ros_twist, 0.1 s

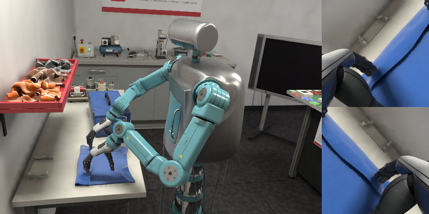R 449 -133 52, -2 0 -100, 99 11 -2, 89, tips 15 -5 124, 21 99 125, 4 99 125. L 453 81 52, -2 1 -100, -99 14 2, 90, tips 15 6 125, 22 -100 126, 4 -99 125. Base. Camera 441 1133 768, -21 -91 -37, -98 20 6

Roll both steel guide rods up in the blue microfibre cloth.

right_twist: {linear: {x: -0.021, y: 0.065, z: 0.001}, angular: {x: -0.02, y: 0.03, z: 0.27}}
right_gripper: {position: 0.090}
right_thumb: {thumb_x: 0.000, thumb_y: 0.000, thumb_z: 0.000}
right_index: {index_x: 0.000, index_y: 0.000, index_z: 0.000}
right_middle: {middle_x: 0.000, middle_y: 0.000, middle_z: 0.000}
left_twist: {linear: {x: -0.024, y: -0.061, z: 0.006}, angular: {x: -0.04, y: 0.02, z: -0.19}}
left_gripper: {position: 0.090}
left_thumb: {thumb_x: 0.000, thumb_y: 0.000, thumb_z: 0.000}
left_index: {index_x: 0.000, index_y: 0.000, index_z: 0.000}
left_middle: {middle_x: 0.000, middle_y: 0.000, middle_z: 0.000}
cmd_vel: {linear: {x: 0.000, y: 0.000}, angular: {z: 0.00}}
